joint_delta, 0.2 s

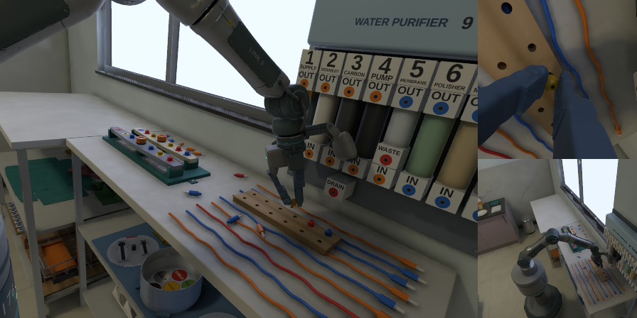R joints 1 46 78 -12 41 124, 753 -51 898, 26 -14 -95, 85 -44 30, 12. Torso joints 134. Base. Camera 292 -493 1197, 50 80 -33, 87 -48 15

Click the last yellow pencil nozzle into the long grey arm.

R461451555490496525495 B500500500
